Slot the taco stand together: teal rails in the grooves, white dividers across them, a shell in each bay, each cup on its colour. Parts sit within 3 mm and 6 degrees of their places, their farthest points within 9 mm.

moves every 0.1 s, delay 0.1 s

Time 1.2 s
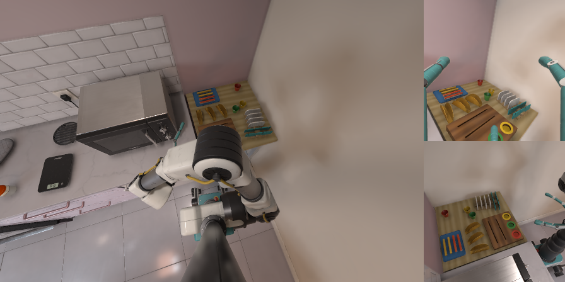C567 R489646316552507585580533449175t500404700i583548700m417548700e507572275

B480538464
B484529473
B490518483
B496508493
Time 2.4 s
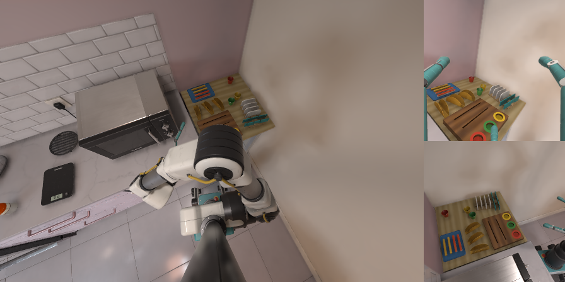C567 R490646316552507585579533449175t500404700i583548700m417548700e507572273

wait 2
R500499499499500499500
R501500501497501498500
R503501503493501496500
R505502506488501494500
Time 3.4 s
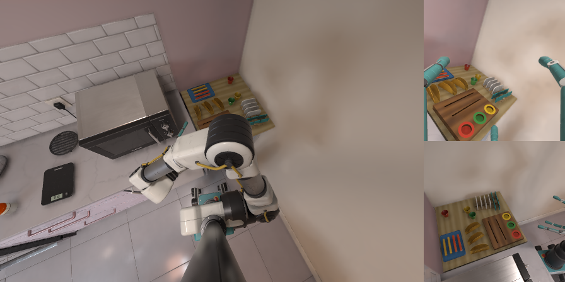C567 R493648319555519582581513443175t500404700i583548700m417548700e513571280

R515510518467497485500e538505537
R517512519464495485500e541507538
R518514519463493486500e543510538
R519516519462491487500e545513538
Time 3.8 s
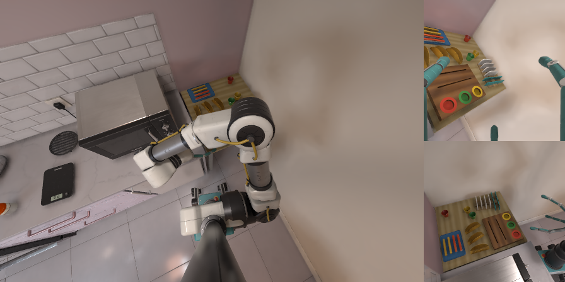C567 R498653325558539571581475448175t500404700i583548700m417548700e526572293

R519518518462490489500e545516536
R519519517464488490500e544519534
R519519515466487492500e542520530
R518519513468487494500e539521527
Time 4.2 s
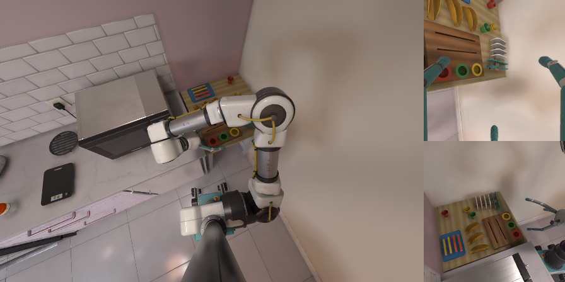C567 R505661331558561554580444477175t500404700i583548700m417548700e542578305

R516517511472488496500e536520523
R514516509476489497500e531519519
R511513507481490499500e527516514
R508510505485492499500e520513511
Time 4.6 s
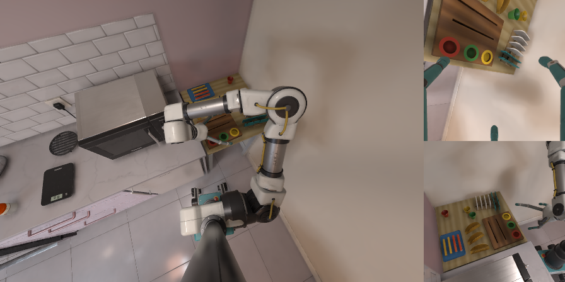C567 R511669334555574538577437512175t500404700i583548700m417548700e554585314

R505507502490495500500e514509507
R502503500495497500500
R500501499498499500500
hold
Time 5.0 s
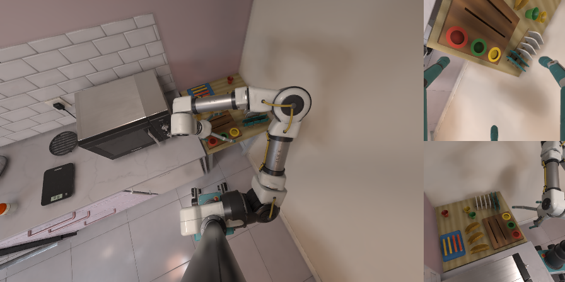C567 R513672335553579530575440527175t500404700i583548700m417548700e560588316

hold
hold
hold
R498498498
R498498497
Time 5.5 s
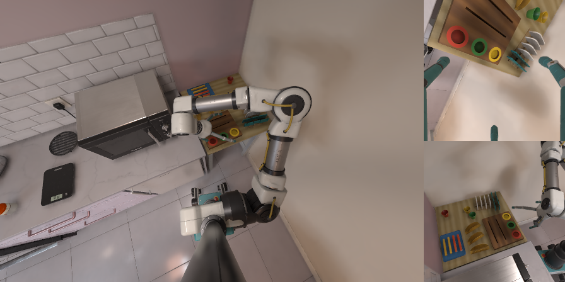C567 R513672335553579530575440527175t500404700i583548700m417548700e560588317

hold
hold
hold
R505501504499498499500t500502500i498499500m502499500e506497497
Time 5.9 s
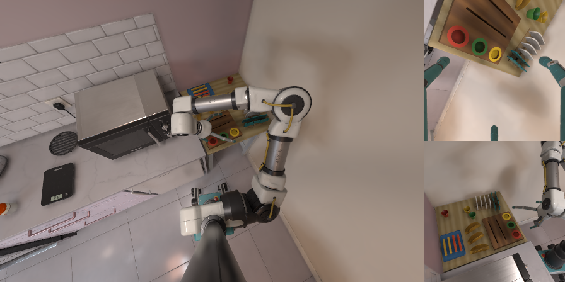C567 R513672335553579530575440527175t500404700i583548700m417548700e560588317

R511503509497496498500t500508500i493496500m507496500e512495494
R522507517493491498500t500512500i490494500m510494500e524502497
R529509523490487497500t500511500i490495500m510495500e534511502
R535512528487483496500t500511500i491495500m509495500e540518506
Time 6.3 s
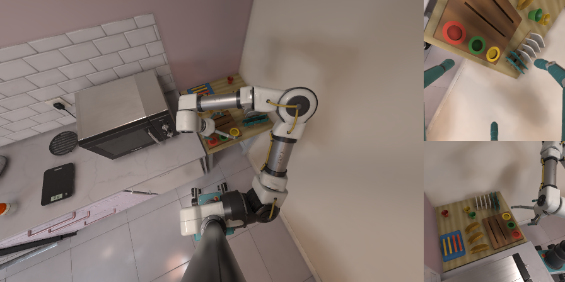C567 R518674340552580529572440536157t500415700i574542700m426542700e563587315

R536512530486482495500t500511500i491495500m509495500
R536512530486482495500t500511500i491494500m509494500
R535512529487482495500t500511500i491494500m509494500
R535512530487482495500t500511500i490494500m510494500
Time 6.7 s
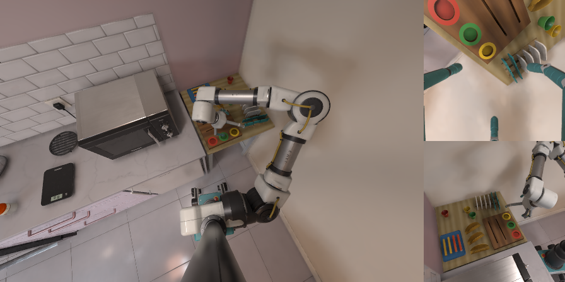C567 R531679350551582526558445560129t500430700i562536700m438536700e577594317

R535512529487482495500t500511500i490495500m510495500e532518499
R536512529487482495500t500511500i490495500m510495500e530517497
R535512530487482495500t500511500i490494500m510494500
R536512529486482495500t500511500i490494500m510494500
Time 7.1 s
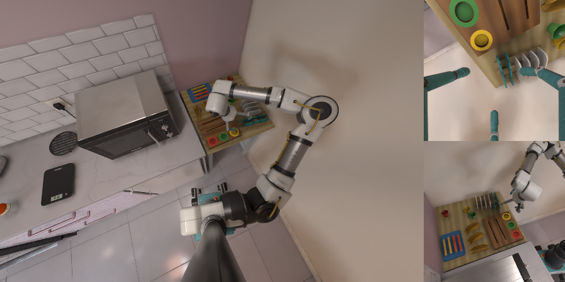C567 R544684361550583524539454580100t500445700i549528700m451529700e588601317

R535512530486481495500t500512500i490494500m510494500
R536512530486481495500t500512500i490494500m510494500e523522500
R535512529487482495500t500512500i490494500m510494500
R535512529487482495500t500512500i489494500m511494500
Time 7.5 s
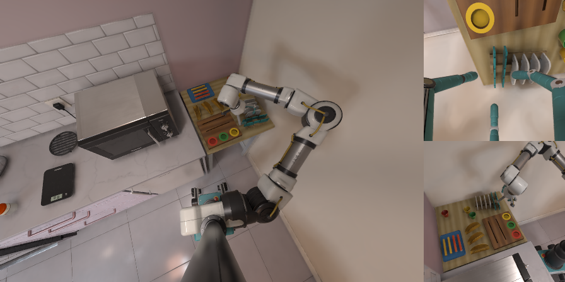C567 R557689373550584520516468593069t500461700i536521700m464521700e597607317

R535512530487482495500t500513500i489494500m511494500
R535513529487481495500t500513500i489494500m511494500
R534515528486482495500t500512500i489494500m511493500
R531521526487482495500t500506500i495497500m505497500
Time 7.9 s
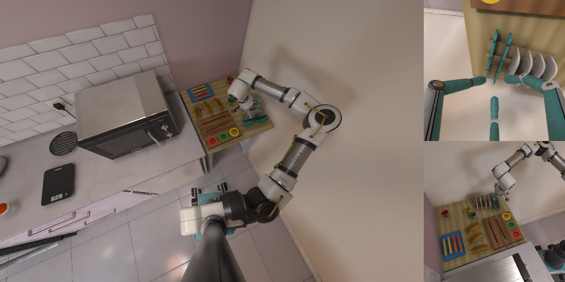C567 R570694383551585517493485599036t500478700i522513700m478513700e601613317

R526525522488483495500t500503500i495497500m505497500
R517525514492488496500t500504498i495497498m505497498
R508520506496493498500t500509497i490494496m510494496
R501512501t500499500i499499500m501500500
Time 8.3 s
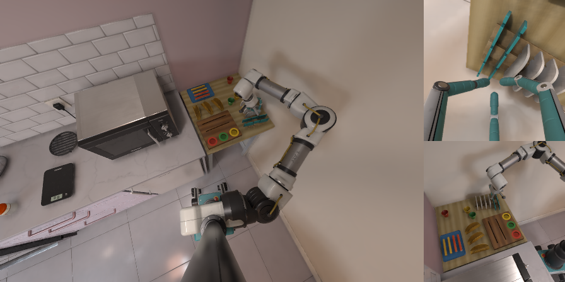C567 R579703391552584514475499597019t500485699i514508699m486508699e602619319

R499504499500499500500
Ri504502502
hold
hold
R498507499
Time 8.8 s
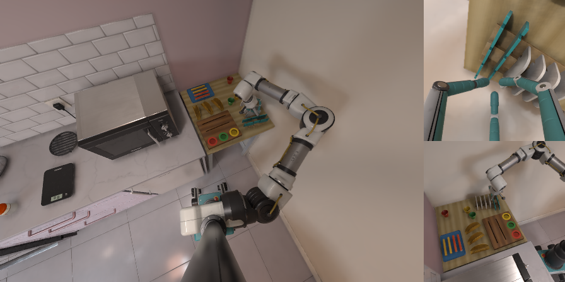C567 R579706391552584514474500596021t500483699i514508699m486508699e602620319

R498516499e502516505
R499522499e501519507
R499522499
R500520498
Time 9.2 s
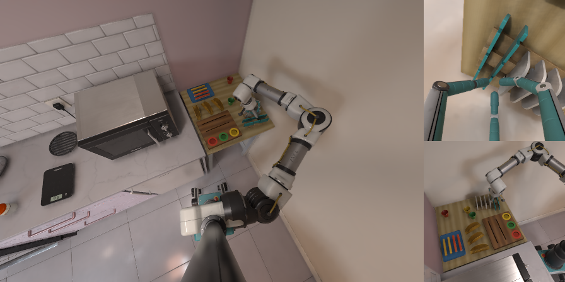C567 R579711391552584514474500597021t500483699i514508699m486509699e602624321

R499518498
R499517499
R499516499
R499514498
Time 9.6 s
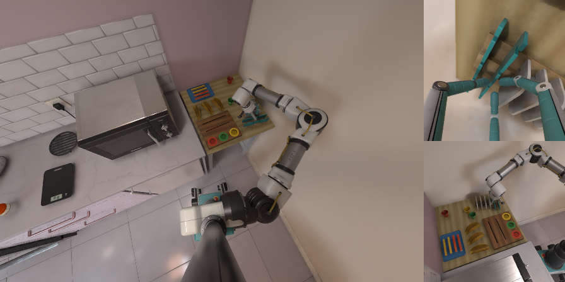C567 R579719391552584514474500597021t500483699i514508699m486509699e602627322

R499510498
R499506499
R499502499
hold
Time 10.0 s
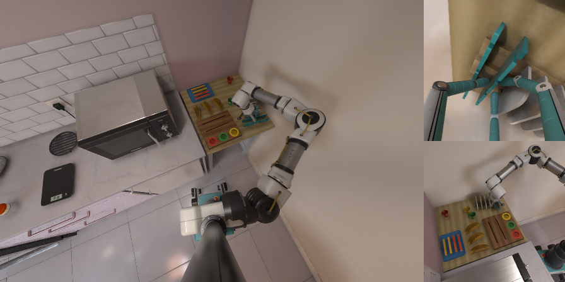C567 R579723391552584514474500596021t500483699i514508699m486509699e602629323

hold
R499499498t500502500i498499500m502499500
R499500499t500504500i496498500m504498500
Rt500504500m504497500
Rt500504500i496498500m504497500
Rt500504500i496498500m504497500
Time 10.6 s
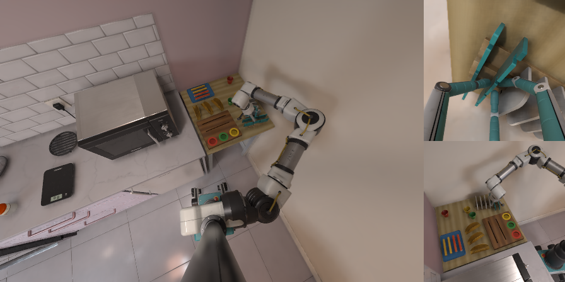C567 R579723391552584514474500596013t500487699i511506699m489507699e602629323

Rt500504500i496498500m504498500
Rt500499500i496497500m504497500
Ri501500500m504497500
R499492499m500499500
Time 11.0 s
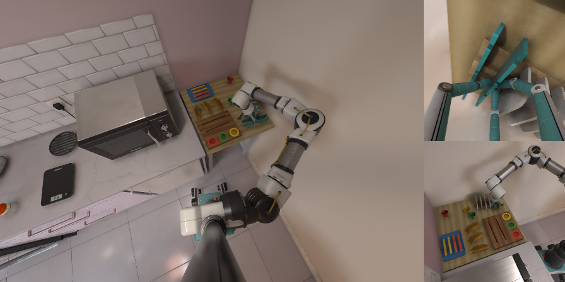C567 R579723391552584514474500596006t500488700i507505700m493505700e602629323

R499484498t500512496i489493495m509494495
R497471498t500521492i477486489m520488489
R492462498500499500500t500526489i471483484m528483484
R477458498500498500500i472483484
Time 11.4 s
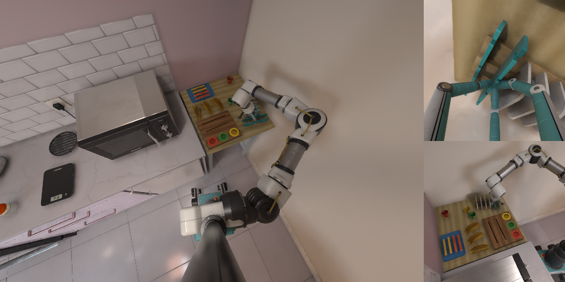C567 R579718391552584514474500596002t500490699i504504698m496503699e602627322

R462460497500497499500
R448470496500497499500t500523491
R440480496501497500500e464488516
R436490496501497500500e460491517
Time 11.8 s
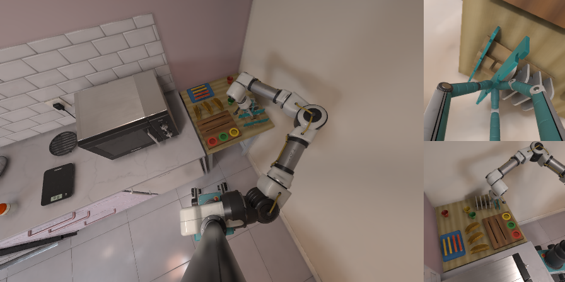C567 R567705390552584516471500596000t500491698i504504698m496504699e596621324

R435495496501496500500
R435498495500496500500
R436499495500496500500
R436499495500497501500
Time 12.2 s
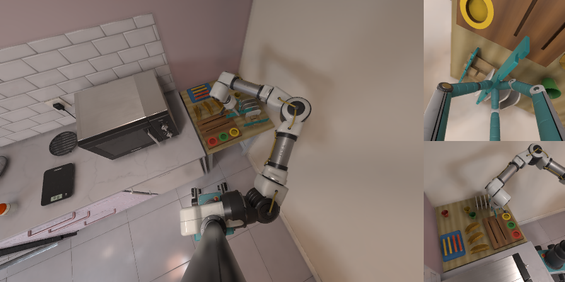C567 R545703389551584519466499594000t500491698i504504698m496504699e581619330

R436500496501497501500
R435503496501496501500
R437507495501496500500
R446516495501496500500
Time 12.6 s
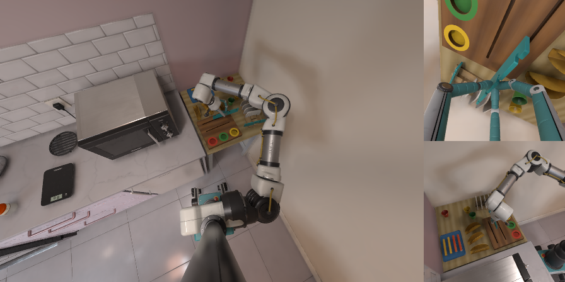C567 R522703388550584521463499593000t500491698i504504698m496504699e563620335

R458523496
R475525498
R488521499500499501500
R497513499
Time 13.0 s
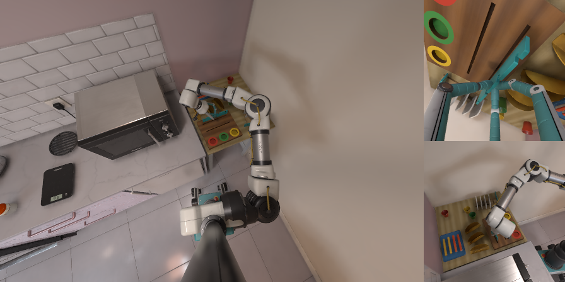C567 R506711387549584523459498591000t500491698i504504698m496504699e550625337

hold
hold
hold
R500499498501498498500e494498500
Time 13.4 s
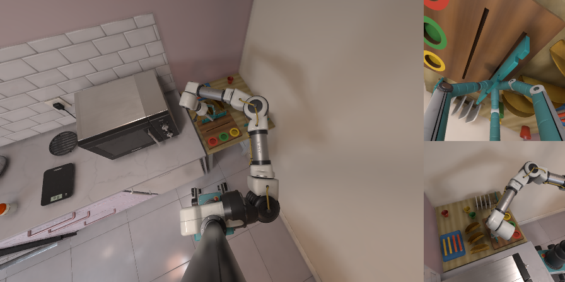C567 R505714387548584524459498591000t500491698i504504698m496504699e549627338

R500500497501498496500
R500501497
R499503498500499498500
R500505499
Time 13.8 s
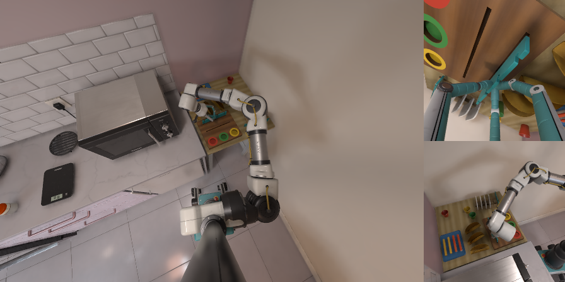C567 R505715387551582525457499590000t500491698i504504698m496504699e547626338

R499506499
R499506499
R498505498500500501500
R499505498
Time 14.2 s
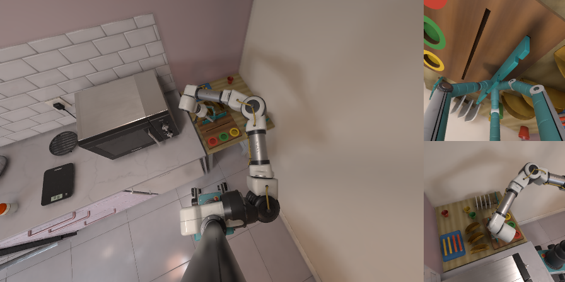C567 R505717387551582525457499590000t500491698i504504698m496504699e547627338

R499507498499500502500
R500509499
R500509500499500502500
R500508500
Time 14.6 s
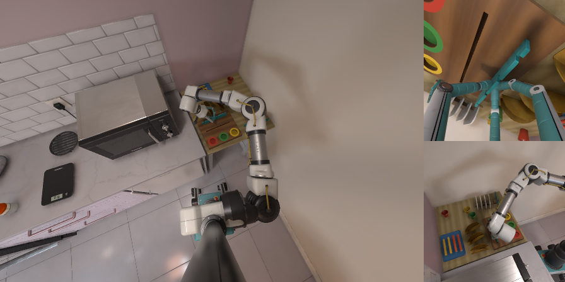C567 R505719387550583525457499590000t500491698i503504698m496504699e548629339

R499507499
hold
hold
Ri474483486
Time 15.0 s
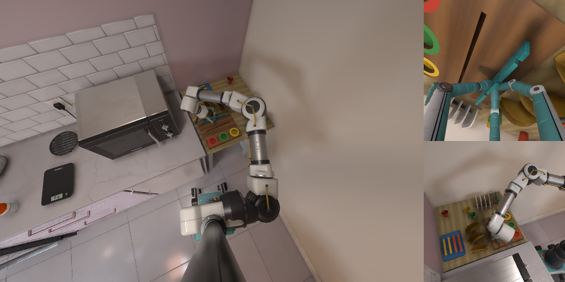C567 R505721388549584524457499590000t500491698i502504697m496504699e548630339

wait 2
R499501499t500512496i487491494m515491493
R500499499t500501500i500500501m501500500
R500498499t500499500i501500500m499500500
R500497499t500499500i501500499m499500500
R499491498t500498500i501500499m499500500
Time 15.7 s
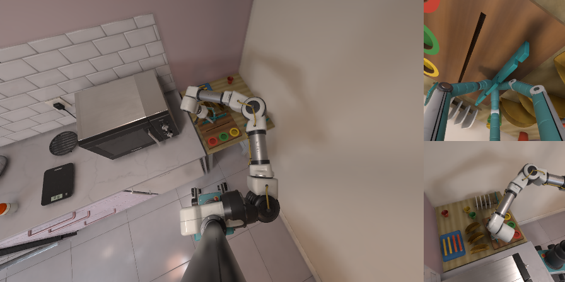C567 R505721388549584524457499590004t500489699i504505699m494505699e548630339

R500484498t500498499i501501499m498501499
R504476498t500494500i507503501m492504500
R512472498500501500500i508503501
R528475497500502500500t500498501i507502501m495502500
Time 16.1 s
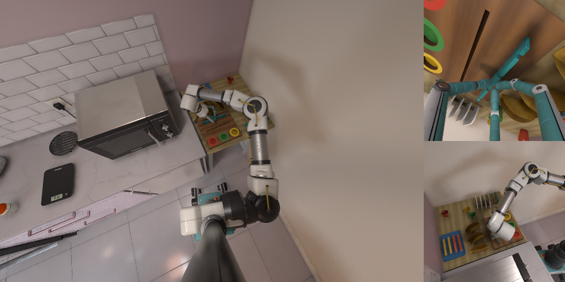C567 R506717387549584524457499590011t500485698i507507698m491507699e550627338

R543482496500504500500m499500500
R555490495500504500500
R560495495499504500500
R561497495499504500500
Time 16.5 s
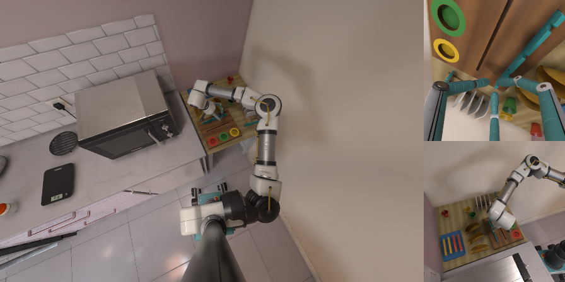C567 R520710387549584523460499592021t500483699i514509699m486509699e563623336

R562498495499504499500e549497486
R561499495500505499500e548499484
R561499495500505499500e547500482
R561499495500505500500e547502480
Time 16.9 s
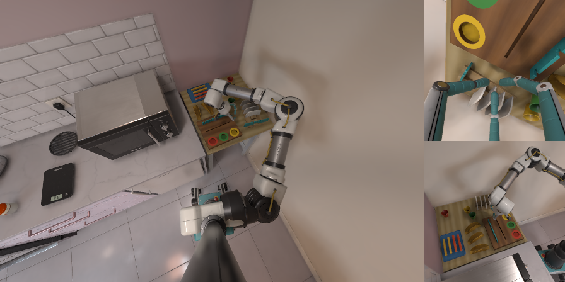C567 R542709385550584520464499593021t500483699i514509699m486509699e581621331

R561498495500504500500
R561498494499504500500
R559499494499504499500
R552502496500504499500
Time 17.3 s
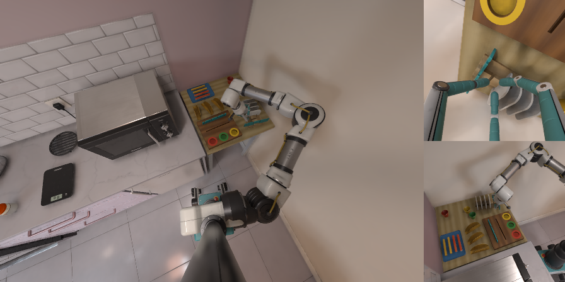C567 R564709383551585517469499595021t500483699i514509699m486509699e598622323

R542506496
R526510497500502500500
R512512498
R503509499
